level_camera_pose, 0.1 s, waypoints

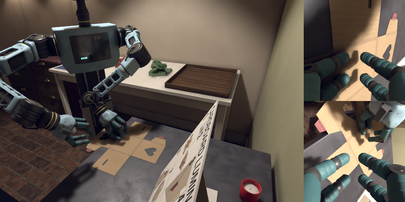R -264 445 564, 53 74 41, 59 -67 45, 11, tips 19 -14 131, 19 13 131, -19 13 131, -19 -14 131. L -156 544 688, 62 72 -31, 65 -70 -31, 15, tips 19 16 131, 19 -15 130, -19 -15 130, -19 16 131. Base. Camera 567, -2 47 88, 100 3 0
R434611391553574541559433545011t500500500i500500500m500500500r500500500 L461636422562572469565430469015t500500500i500500500m500500500r500500500 B500500500

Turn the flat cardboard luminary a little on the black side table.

R434612391553575541559434546011i500501500m500501500 L463637425555572458557431456022i500492503m500492503 B500499501
